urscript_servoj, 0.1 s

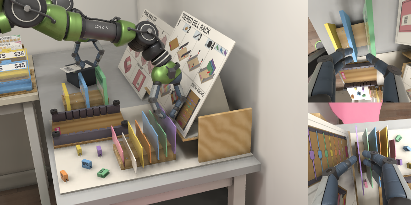R joints -9 40 33 -32 -47 -161, 703 -217 134, -14 -37 -92, -99 5 13, 13, tips 0 -15 145, 12 15 146, -12 15 146. L joints 7 3 96 17 -62 154, 552 245 166, 0 0 -100, 96 -29 0, 31, tips 0 24 145, 12 -23 146, -12 -24 147. Torso joints 805. Base. Camera 352 -1324 691, 25 88 -41, 95 -29 -5
servoj([-0.1534, 0.7001, 0.5819, -0.5646, -0.8198, -2.8082]) # right
rq_move(229) # right
set_thumb([0.000, -0.015, 0.145]) # right
set_index([0.012, 0.015, 0.146]) # right
set_middle([-0.012, 0.015, 0.146]) # right
servoj([0.1139, 0.0567, 1.6708, 0.2963, -1.0861, 2.6843]) # left
rq_move(193) # left
set_thumb([0.000, 0.024, 0.145]) # left
set_index([0.012, -0.023, 0.146]) # left
set_middle([-0.012, -0.024, 0.147]) # left
set_torso([0.805])
set_base([0.000, 0.000, 0.0000])

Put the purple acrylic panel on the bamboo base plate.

servoj([-0.1540, 0.7282, 0.5079, -0.5876, -0.7808, -2.7734]) # right
rq_move(255) # right
set_thumb([0.000, -0.003, 0.140]) # right
set_index([0.012, 0.005, 0.143]) # right
set_middle([-0.012, 0.006, 0.143]) # right
set_thumb([0.000, 0.025, 0.145]) # left
set_base([0.000, 0.000, -0.0001])
